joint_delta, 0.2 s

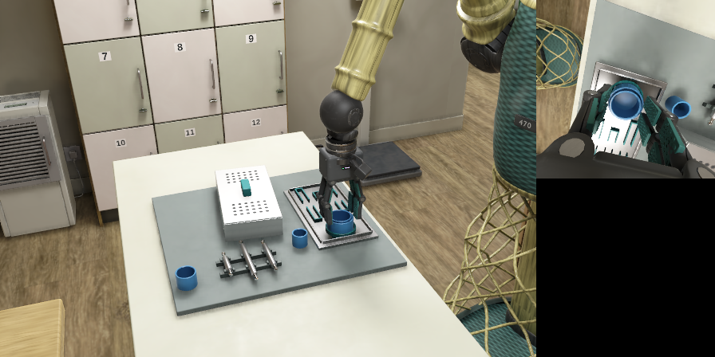R joints 145 -9 7 117 10 -27 -72, 642 -108 71, 0 1 -100, 96 -27 0, 54. Torso joints 625. Base. Camera 1325 762 763, -44 -76 -48, -85 52 -4

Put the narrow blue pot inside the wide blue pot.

R511495497500514489488500 T499
